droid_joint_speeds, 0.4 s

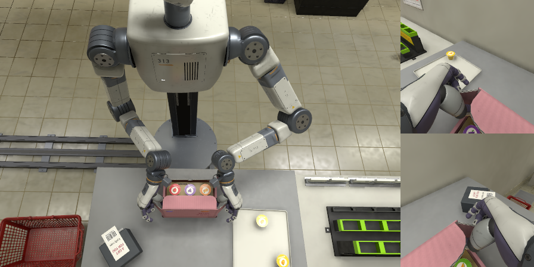R joints 2 7 -31 110 -33 -74 105, 533 -105 942, 55 34 -76, 52 -85 0, 31, tips 14 15 124, 15 77 125, 6 44 75, -10 40 66, -22 38 60. L joints 31 39 -67 112 -9 -78 138, 544 144 941, 52 -39 -76, -60 -80 0, 31, tips 14 -15 124, 15 -77 125, 6 -44 74, -10 -40 66, -22 -39 60. Torso joints 835. Base. Camera 635 17 1987, -38 5 -92, 4 100 4

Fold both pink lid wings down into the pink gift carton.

[0.16, -0.03, -0.26, -0.13, -0.15, -0.32, 0.36, 0.74, 0.000, 0.002, 0.000, 0.000, 0.000, 0.000, 0.002, -0.003, -0.001, 0.000, 0.000, 0.000, 0.000, 0.000, 0.000, -0.01, -0.25, -0.01, -0.08, -0.12, -0.36, 0.11, 0.74, 0.002, -0.003, 0.001, 0.000, 0.000, 0.000, 0.000, 0.000, 0.000, 0.000, 0.000, 0.000, 0.000, 0.000, 0.000, 0.001, 0.000, 0.000, 0.000]
